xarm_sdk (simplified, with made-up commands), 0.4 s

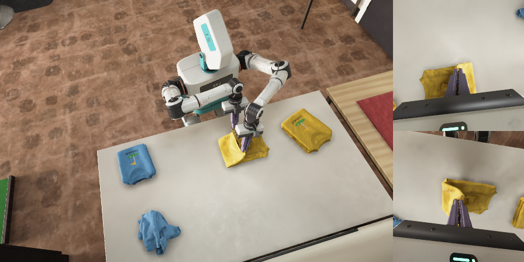R 387 -16 157, 27 -11 -96, 18 98 -6, 3. L 528 -40 157, 20 -21 -96, -19 -97 18, 3. Base. Camera 955 -421 1344, -47 15 -87, 42 90 -7
right.set_servo_cartesian([386.7, -16.0, 156.7, -176.3, 16.8, 170.9])
right.set_gripper_position(21)
left.set_servo_cartesian([528.4, -40.0, 156.9, 169.6, -13.5, -8.6])
left.set_gripper_position(23)
base.move(0.0, 0.0, 0.0)

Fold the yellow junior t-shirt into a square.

right.set_servo_cartesian([394.0, 28.6, 123.0, -175.5, 15.8, 171.1])
right.set_gripper_position(17)
left.set_servo_cartesian([535.2, 4.7, 123.9, 164.6, -11.4, -8.0])
left.set_gripper_position(18)
